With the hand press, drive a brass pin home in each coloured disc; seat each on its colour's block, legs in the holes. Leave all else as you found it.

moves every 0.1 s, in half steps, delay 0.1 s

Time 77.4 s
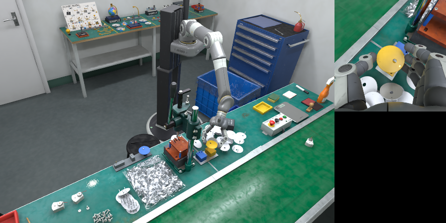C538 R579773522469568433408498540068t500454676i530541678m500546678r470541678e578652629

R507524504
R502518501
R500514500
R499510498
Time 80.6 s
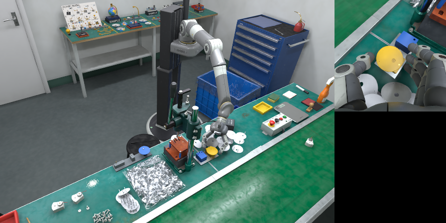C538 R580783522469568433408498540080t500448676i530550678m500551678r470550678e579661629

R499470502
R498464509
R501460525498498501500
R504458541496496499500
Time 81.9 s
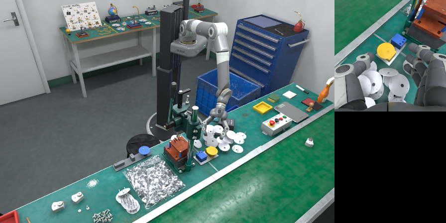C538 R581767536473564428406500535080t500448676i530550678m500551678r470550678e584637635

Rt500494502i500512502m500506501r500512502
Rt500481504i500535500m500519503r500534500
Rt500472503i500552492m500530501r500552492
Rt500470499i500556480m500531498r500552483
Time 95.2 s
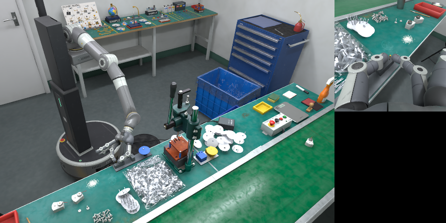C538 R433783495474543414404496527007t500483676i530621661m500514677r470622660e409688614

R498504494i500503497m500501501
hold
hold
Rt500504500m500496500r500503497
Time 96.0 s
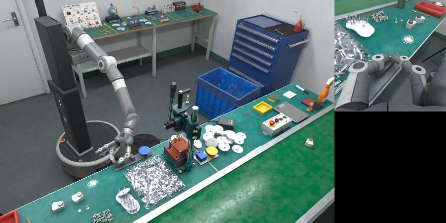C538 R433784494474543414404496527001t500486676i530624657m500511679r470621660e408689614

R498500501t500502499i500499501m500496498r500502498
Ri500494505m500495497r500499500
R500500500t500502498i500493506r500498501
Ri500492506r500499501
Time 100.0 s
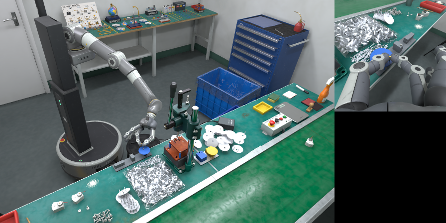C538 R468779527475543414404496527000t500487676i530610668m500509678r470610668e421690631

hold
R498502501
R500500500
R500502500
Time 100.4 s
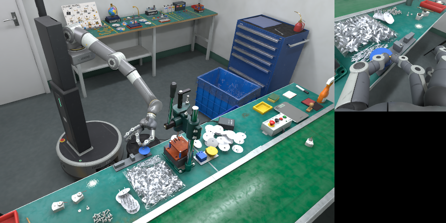C538 R468779526475543414404496527000t500487676i530610668m500509678r470610668e420691631

R500504500
R500504500
hold
hold
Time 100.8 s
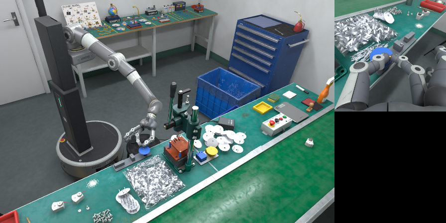C538 R468780526474543414404496527000t500487676i530610668m500509678r470610668e420692631

hold
R500502500
R500504500t500502499m500498499
R498506501t500501500m500499500
Rt500499500m500501500
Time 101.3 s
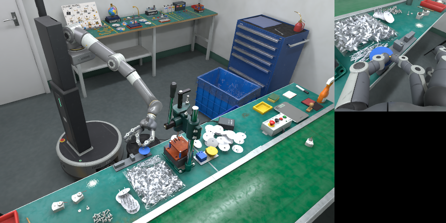C538 R468781526474543414404496527000t500486676i530610668m500510678r470610668e419693631

R500502500t500498500m500502500
Rt500496500m500503500
R501500502t500495500m500504500
R502498506t500487500i500507495m500513500r500507495
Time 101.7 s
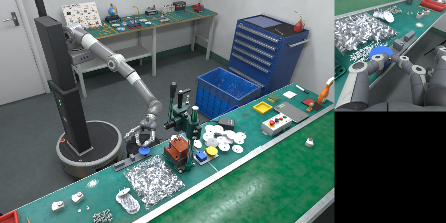C538 R468781527474543414404496527006t500483676i530610668m500513678r470610668e419694631

R503498516t500481500i500510493m500520500r500510492
R503500524502498499500t500485500i500510493r500511492
R503502524502492499500i500508494r500508494
R497500520502486501500i500505496r500504496
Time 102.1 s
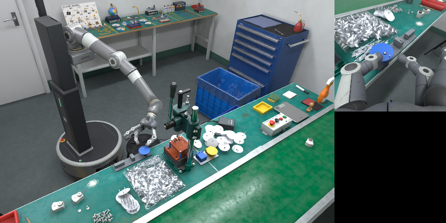C538 R469782531477544413403496524042t500466676i530621660m500531678r470623659e423687633

R491500513504478501500i500504497
R487500506508470500500r500502498
R484502503508466500500
R484504501508466500500
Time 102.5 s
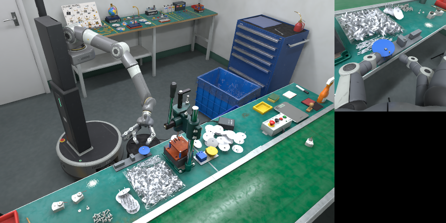C538 R467782532496548412400496502044t500465676i530625657m500533678r470621660e428671638

R484504503508470500500e518472540
R488502502506474500500e516488541
R488502502507476502500e509490524
R487502500507478502500r500503497e498478492
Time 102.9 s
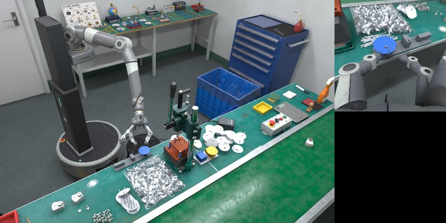C538 R465783533515552416402496480044t500465676i530625657m500533678r470623659e431667645

R487502498504478501500e487468462
R489504499506476500500
R494506500506472500500
R495510497506470498500
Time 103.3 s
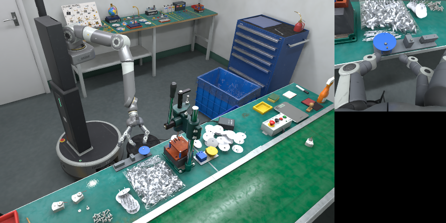C538 R462784533529556422407496463044t500465676i530625657m500533678r470622659e426660635

R498516494506472498500
R502520493504476499500
R505520494500482500500
R503514495499490498500
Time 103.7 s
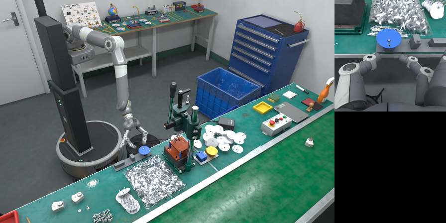C538 R462788532542558430415498447044t500465676i530625657m500533678r470622659e420660623

hold
R501498498500498500500
R500498500
hold
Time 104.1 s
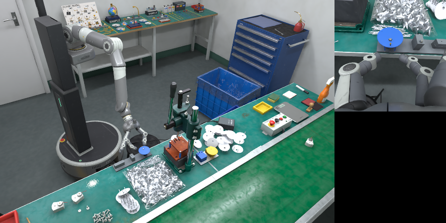C538 R463789532543558431416498446044t500465676i530625657m500533678r470622659e419661622

R500500500
hold
R501500498
hold
R505500494
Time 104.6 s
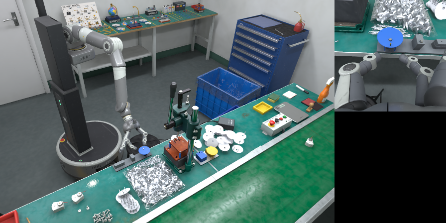C538 R463789531543558431416498446044t500465676i530625657m500533678r470622659e418661622

R507500489
R511502486
R512502484
R513502481
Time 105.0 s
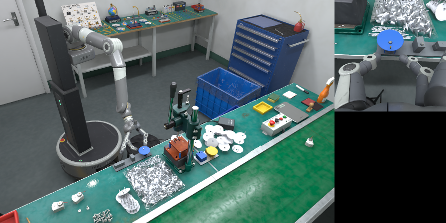C538 R465789529543558431416498446044t500465676i530625657m500533678r470622659e418663621

R513500481
R511500486
R507500494
R503500497
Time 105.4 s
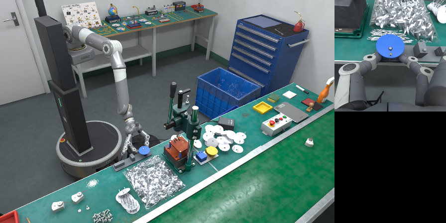C538 R467790525543558431416498446044t500465676i530625657m500533678r470622659e417665620

hold
hold
Rt500505500m500494500r500502498
hold
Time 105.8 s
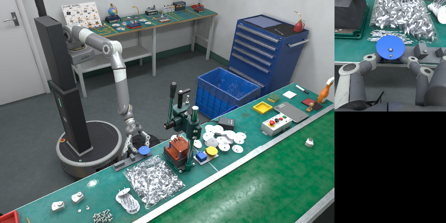C538 R467790525543558431416498446042t500466676i530625657m500532678r470622659e417665620

Rt500505500m500494500
Rt500505500m500494500r500503497
Rt500505500m500494500
Rt500502500m500498500
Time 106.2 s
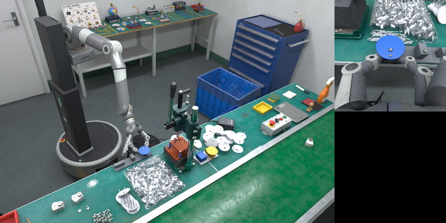C538 R467790525543558431416498446030t500471676i530625657m500525679r470621660e417665620

Rt500502499i500499501m500495498r500503497
Rt500504499i500495504m500492497r500499501
Rt500505498i500492507r500496503
Rt500506499i500492506m500492498r500494504
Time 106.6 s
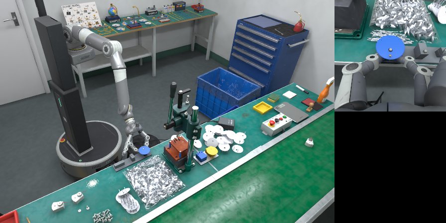C538 R467790525543558431416498446029t500471676i530620661m500524678r470618663e417665620

Ri500492506r500494504
Ri500493505r500492505
Ri500492505r500492505
R500498500t500505498i500492505r500492505
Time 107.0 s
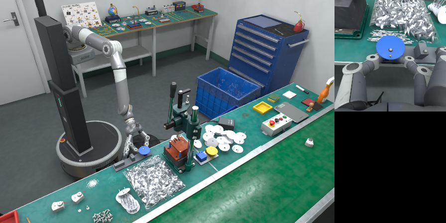C538 R467790525543558431416498446029t500472676i530611668m500524678r470609669e417665620

R500496500i500493504r500492505
R500492500i500494503r500493504
R500488500
R500488500i500496502
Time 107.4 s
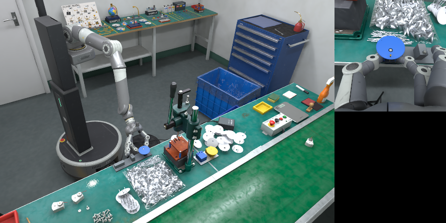C538 R467788525543558431416498446028t500472676i530602672m500524678r470601674e417664620

R500490500
R501492502
R501486502
R498478509
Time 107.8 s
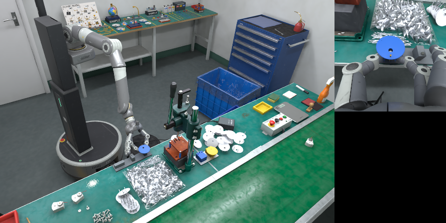C538 R468786525543558431416498446028t500472676i530600674m500524678r470600674e417661620

R495470525
R492464538500498500500
R491464547500496500500
R493466548500494500500
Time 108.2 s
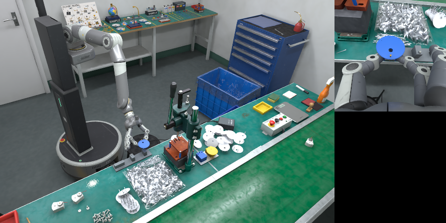C538 R466778533544558431417498444028t500472676i530600674m500524678r470600674e419651623

R504470547500490500500
R511474545500482500500
R517478543500474500500e488470493
R523478541500468500500
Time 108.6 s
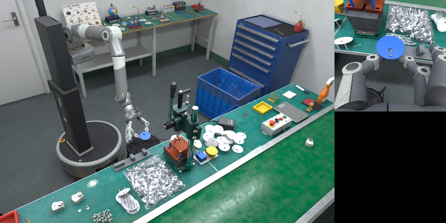C538 R468772543553557438425498434028t500472676i530600674m500524678r470600674e418642624

R528480544500466500500
R529480541502466499500
R528480540502466499500
R528480540500464500500
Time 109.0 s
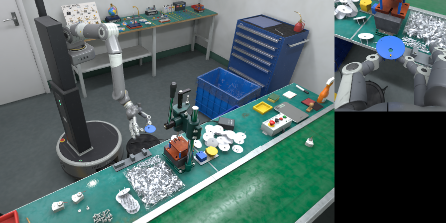C538 R475768553567558453444498417028t500472676i530600674m500524678r470600674e413637621

R529480541500464500500
R529480541502464499500e483488486
R528482540502464499500
R528480540500464500500
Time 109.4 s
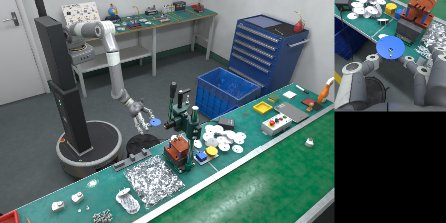C538 R482764563577558473468498405028t500472676i530600674m500524678r470600674e410634618

R530480539500464500500
R531480541502464499500
R530480539502466499500
R530480539500466500500e502502501
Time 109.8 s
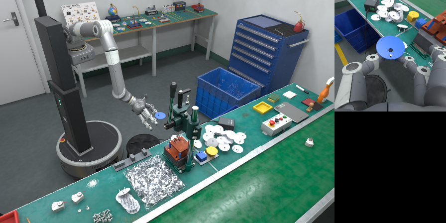C538 R489759573582558494495498400028t500472676i530600674m500524678r470600674e407632616

R530480539500464500500e507506504
R531482541500466500500
R530482539500468500500
R527484536502470499500
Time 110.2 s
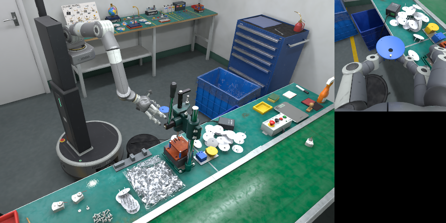C538 R496755582580558515521498402028t500472676i530600674m500524678r470600674e409634618

R518488524502478499500
R510492514500486500500
R504496507
hold
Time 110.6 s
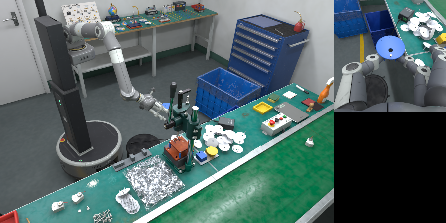C538 R499753586578558525532498405028t500472676i530600674m500524678r470600674e410635618

hold
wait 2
B500500501
B500500510
B500500526
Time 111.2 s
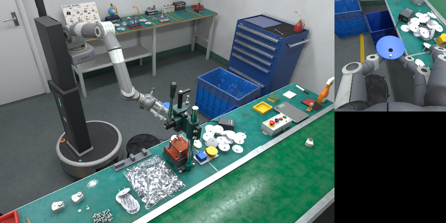C538 R499753586578558525532498405028t500472676i530600674m500524678r470600674e410635619

R501498504 B500500543
R502498506 B500500555
R501500504 B500500562
R501500502 B500500564
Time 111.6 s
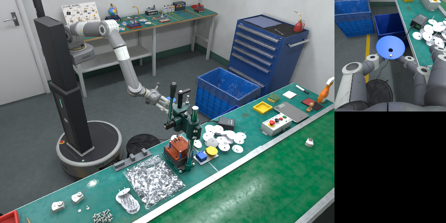C538 R509753612573558536545498411028t500472676i530600674m500524678r470600674e417635632

B500500561
B500500553
B500500541
R499500496 B500500525
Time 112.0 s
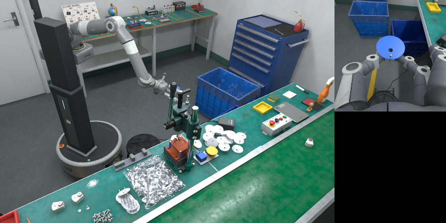C538 R517753645566558548560498420028t500472676i530600674m500524678r470600674e422635648

hold
R500500494 B503500496
B508500490
B514500486
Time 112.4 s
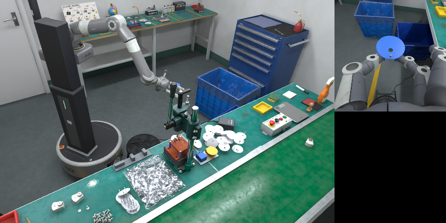C538 R517753648565558550562498421028t500472676i530600674m500524678r470600674e423635649

R499500504 B518500482
B523499477
R499498498 B527499472
B531499469
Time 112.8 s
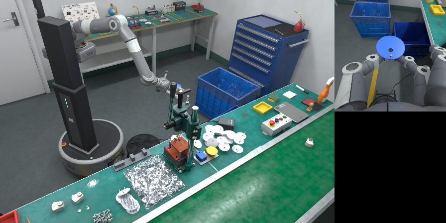C538 R520753644568558545557498418028t500472676i530600674m500524678r470600674e426635651

B536499465
B541498459
B545498455
B548498452
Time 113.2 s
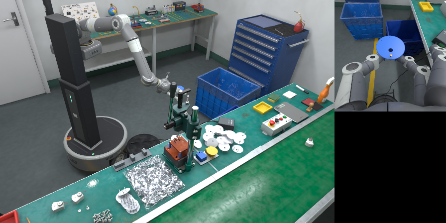C538 R524753636573558537546498411028t500472676i530600674m500524678r470600674e432635654

R500500500 B551498449
B555497444
B558497441
B561496439
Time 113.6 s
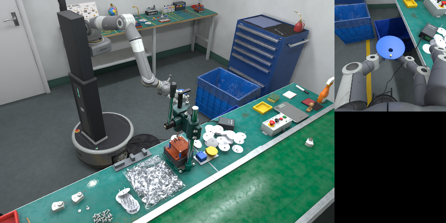C538 R527753625578558524531498405028t500472676i530600674m500524678r470600674e440635658

B563496437
B565496435
B567496434
R499500498 B569495431
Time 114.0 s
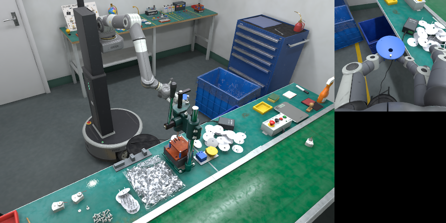C538 R530753610581558508511498401028t500472676i530600674m500524678r470600674e451635660

B571495429
B572495429
B572495429
B572495428
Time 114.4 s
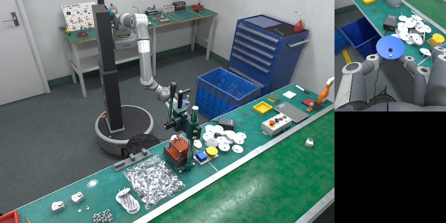C538 R529753594581558490489498401028t500472676i530600674m500524678r470600674e463635660

B572494428
B572494427
B571495430
B571495432
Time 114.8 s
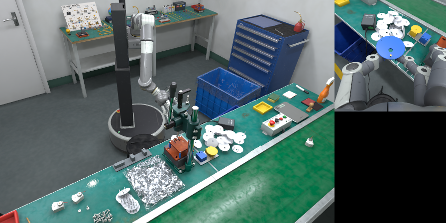C538 R523753577576558471466498406028t500472676i530600674m500524678r470600674e475635657

B570495431
B568495433
B565495436
B562495438
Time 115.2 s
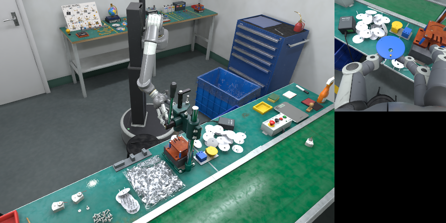C538 R516753564569558455447498415028t500472676i530600674m500524678r470600674e485635652

R500500500 B560496442
B558496446
B555496448
B551497452
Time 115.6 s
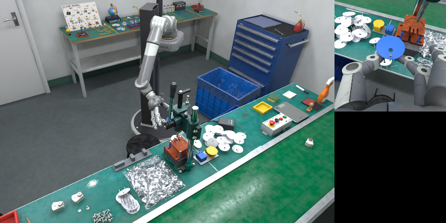C538 R506753553558558443431498427028t500472676i530600674m500524678r470600674e493635646

R498500501 B548497458
B544498461
B540498465
R502500499 B535498469
